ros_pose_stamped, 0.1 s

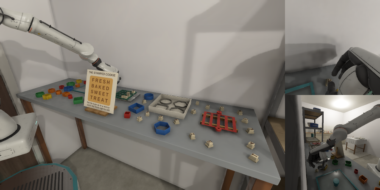R 670 186 843, 2 13 -99, 99 -13 0, 8, tips 24 46 155, 25 87 157, 9 62 105, -15 57 94, -30 56 84. Base. Camera 434 -803 1189, 41 82 -39, 89 -45 -2
pose: {position: {x: 0.6702, y: 0.1856, z: 0.8429}, orientation: {x: -0.751, y: -0.656, z: -0.050, w: 0.045}}
gripper: {position: 0.0076}
thumb: {thumb_x: 0.0245, thumb_y: 0.0457, thumb_z: 0.1546}
index: {index_x: 0.0250, index_y: 0.0874, index_z: 0.1569}
middle: {middle_x: 0.0093, middle_y: 0.0618, middle_z: 0.1048}
ring: {ring_x: -0.0145, ring_y: 0.0575, ring_z: 0.0940}
little: {little_x: -0.0303, little_y: 0.0557, little_z: 0.0844}
base: {forward: 0.0000, left: 0.0000, turn_left: 0.000}

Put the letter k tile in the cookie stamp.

pose: {position: {x: 0.6699, y: 0.1858, z: 0.8338}, orientation: {x: -0.751, y: -0.656, z: -0.051, w: 0.045}}
gripper: {position: 0.0044}
thumb: {thumb_x: 0.0245, thumb_y: 0.0487, thumb_z: 0.1546}
index: {index_x: 0.0250, index_y: 0.0844, index_z: 0.1569}
middle: {middle_x: 0.0092, middle_y: 0.0618, middle_z: 0.1049}
ring: {ring_x: -0.0142, ring_y: 0.0570, ring_z: 0.0935}
little: {little_x: -0.0294, little_y: 0.0552, little_z: 0.0835}
